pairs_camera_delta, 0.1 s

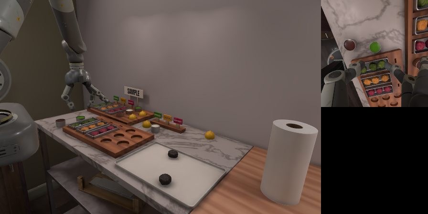R -387 -9 1005, -1 95 30, 81 -16 56, 53, tips 0 -39 176, 30 121 160, 0 38 178, -30 121 160. Base. Camera 392, 3 -96 -28

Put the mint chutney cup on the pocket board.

position x=-12 y=-1 z=+21 rotation rx=+0.3 ry=-9.1 rz=-2.7 grip=+1 thumb thumb_x=+0 thumb_y=+0 thumb_z=+0 index index_x=+0 index_y=+4 index_z=-3 middle middle_x=+0 middle_y=+0 middle_z=+0 ring ring_x=+0 ring_y=+4 ring_z=-3 | base forward=+0 left=+0 turn_left=+0.0
